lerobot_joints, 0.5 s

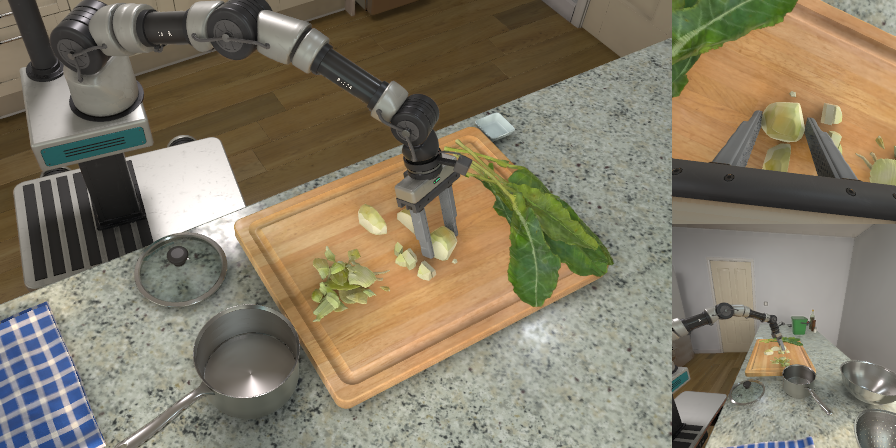R joints 39 66 -12 44 5 51 20, 561 -554 958, 15 -31 -94, -90 -43 -1, 63. Torso joints 254. Camera 51 -1300 2069, 23 59 -77, 94 -35 1
{"j1.pos": 38.8, "j2.pos": 66.4, "j3.pos": -12.1, "j4.pos": 44.0, "j5.pos": 4.7, "j6.pos": 51.2, "j7.pos": 20.4, "grip.pos": 49, "t1.pos": 254.2}

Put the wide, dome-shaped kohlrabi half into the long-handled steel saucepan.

{"j1.pos": 39.0, "j2.pos": 64.3, "j3.pos": -12.1, "j4.pos": 43.7, "j5.pos": 4.6, "j6.pos": 53.5, "j7.pos": 20.0, "grip.pos": 47, "t1.pos": 254.3}
